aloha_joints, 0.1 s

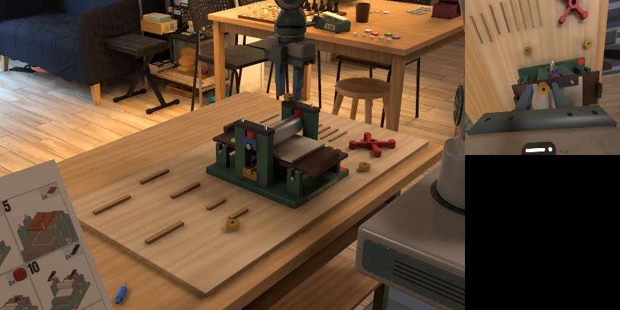R joints 60 51 75 106 -54 68 -51, 535 -83 177, -1 0 -100, -100 9 1, 38. Torso joints 542. Base. Camera -227 935 615, 61 -67 -42, -74 -67 -2
[1.046, 0.891, 1.305, 1.856, -0.941, 1.195, -0.894, 0.35, 0.542, 0.000, 0.000, 0.000]

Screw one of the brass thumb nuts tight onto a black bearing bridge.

[1.071, 0.976, 1.388, 1.855, -1.017, 1.272, -1.385, 0.35, 0.543, 0.000, 0.000, 0.000]
